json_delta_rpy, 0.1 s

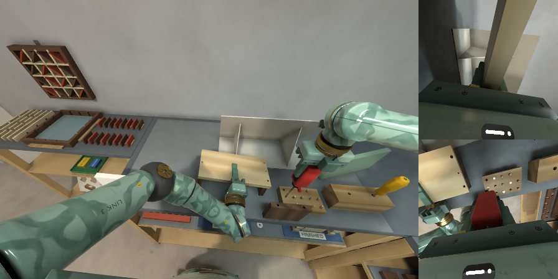R 404 -274 219, 0 0 -100, -1 -100 0, 42. L 478 -64 108, 100 0 0, 0 -15 99, 18. Base. Head 5 46. Camera 130 6 627, 70 6 -72, 8 -100 0

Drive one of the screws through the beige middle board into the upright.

{"right": {"position": {"x": -0.2, "y": -0.4, "z": -1.1}, "grip": 0.01}, "left": {"grip": 0.00}}
